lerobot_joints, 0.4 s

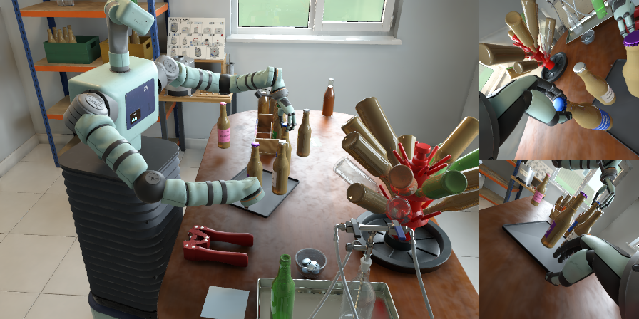R joints 60 32 -56 63 135 -74 -44, 509 -41 97, -20 24 -95, 4 97 24, 30, tips 12 18 104, 20 61 105, 5 61 106. L joints 44 57 -19 97 95 -88 24, 555 284 245, 0 0 -100, -84 54 0, 21, tips 12 -21 105, 21 -54 106, 6 -54 105. Torso joints 266. Base. Camera 845 -1116 899, -28 82 -49, 95 32 0
{"right_j1.pos": 59.7, "right_j2.pos": 31.8, "right_j3.pos": -56.4, "right_j4.pos": 62.5, "right_j5.pos": 134.9, "right_j6.pos": -73.8, "right_j7.pos": -44.2, "right_grip.pos": 37, "right_thumb_x.pos": 12.4, "right_thumb_y.pos": 17.9, "right_thumb_z.pos": 104.4, "right_index_x.pos": 20.5, "right_index_y.pos": 60.7, "right_index_z.pos": 105.2, "right_middle_x.pos": 5.0, "right_middle_y.pos": 60.7, "right_middle_z.pos": 105.6, "left_j1.pos": 44.3, "left_j2.pos": 57.5, "left_j3.pos": -19.5, "left_j4.pos": 96.7, "left_j5.pos": 95.0, "left_j6.pos": -88.2, "left_j7.pos": 24.3, "left_grip.pos": 26, "left_thumb_x.pos": 12.2, "left_thumb_y.pos": -20.9, "left_thumb_z.pos": 104.6, "left_index_x.pos": 20.6, "left_index_y.pos": -53.9, "left_index_z.pos": 105.7, "left_middle_x.pos": 5.7, "left_middle_y.pos": -54.3, "left_middle_z.pos": 105.5, "t1.pos": 265.8, "forward.pos": 0.0, "left.pos": 0.0, "turn_left.pos": 0.0}

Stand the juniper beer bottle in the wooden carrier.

{"right_j1.pos": 59.6, "right_j2.pos": 31.8, "right_j3.pos": -56.4, "right_j4.pos": 62.4, "right_j5.pos": 135.0, "right_j6.pos": -73.8, "right_j7.pos": -44.3, "right_grip.pos": 38, "right_thumb_x.pos": 12.1, "right_thumb_y.pos": 18.4, "right_thumb_z.pos": 104.1, "right_index_x.pos": 20.2, "right_index_y.pos": 60.0, "right_index_z.pos": 105.3, "right_middle_x.pos": 5.0, "right_middle_y.pos": 60.0, "right_middle_z.pos": 105.4, "left_j1.pos": 31.5, "left_j2.pos": 68.6, "left_j3.pos": -11.1, "left_j4.pos": 109.4, "left_j5.pos": 94.4, "left_j6.pos": -86.3, "left_j7.pos": 36.8, "left_grip.pos": 7, "left_thumb_x.pos": 15.2, "left_thumb_y.pos": -43.9, "left_thumb_z.pos": 97.4, "left_index_x.pos": 18.1, "left_index_y.pos": -41.6, "left_index_z.pos": 101.5, "left_middle_x.pos": 5.2, "left_middle_y.pos": -44.3, "left_middle_z.pos": 101.4, "t1.pos": 266.5, "forward.pos": 0.0, "left.pos": 0.1, "turn_left.pos": 0.0}
